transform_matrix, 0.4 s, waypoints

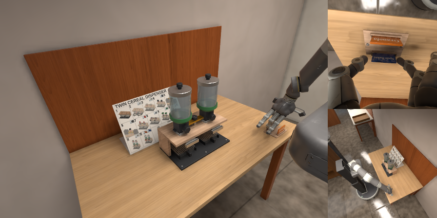R 445 -476 51, 24 1 -97, -3 100 0, 81, tips 0 -53 176, 30 124 157, 0 51 178, -30 125 157. Base. Camera 57 525 678, 76 -45 -48, -54 -84 -8
matrix: -0.969 -0.028 0.244 0.445 -0.027 1.000 0.008 -0.476 -0.244 0.002 -0.970 0.051; gripper: 0.081; thumb: 0.000 -0.053 0.176; index: 0.030 0.124 0.157; middle: 0.000 0.051 0.178; ring: -0.030 0.125 0.157
base: 0.000 0.000 0.000

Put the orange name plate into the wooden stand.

matrix: -0.969 -0.027 0.245 0.446 -0.026 1.000 0.005 -0.476 -0.245 -0.002 -0.969 0.048; gripper: 0.073; thumb: 0.000 -0.048 0.176; middle: 0.000 0.047 0.178; ring: -0.030 0.124 0.157
